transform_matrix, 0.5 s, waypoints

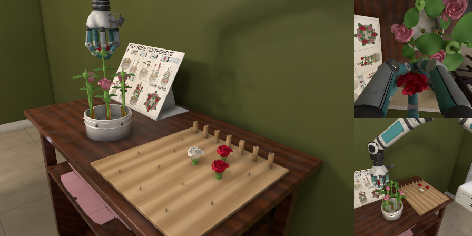R 578 406 268, 0 0 -100, -70 72 0, 10, tips 0 -11 144, 12 -5 145, 9 13 141, -7 10 145, -10 -4 145. Base. Camera 135 -471 418, 63 69 -37, 75 -66 3
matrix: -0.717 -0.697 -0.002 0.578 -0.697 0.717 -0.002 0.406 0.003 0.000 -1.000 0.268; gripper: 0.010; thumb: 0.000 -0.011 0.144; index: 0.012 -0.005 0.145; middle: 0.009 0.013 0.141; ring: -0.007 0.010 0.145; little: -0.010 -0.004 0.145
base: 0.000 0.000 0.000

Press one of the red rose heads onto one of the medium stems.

matrix: -0.720 -0.694 -0.002 0.580 -0.694 0.720 -0.001 0.406 0.002 0.000 -1.000 0.259; gripper: 0.000; thumb: -0.001 0.006 0.133; index: -0.016 0.004 0.123; middle: 0.001 0.002 0.132; ring: 0.008 -0.019 0.119; little: 0.019 0.005 0.121
